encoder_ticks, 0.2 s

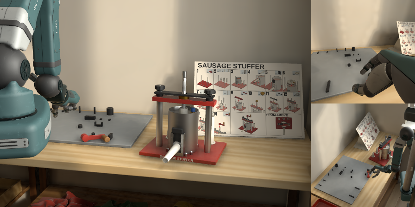R joints -70 33 146 -56 49, 181 434 984, -27 58 -76, 84 53 11, 18, tips 15 23 125, 16 70 125, 6 44 74. Torso joints 730. Base. Camera 202 -1048 1391, 20 95 -25, 98 -20 1
1252,2427,3709,1409,2611,18,15,23,125,16,70,125,6,44,74,730,0,0,2048

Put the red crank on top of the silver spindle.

1299,2449,3671,1436,2617,19,14,23,124,15,70,125,6,44,73,730,0,0,2048
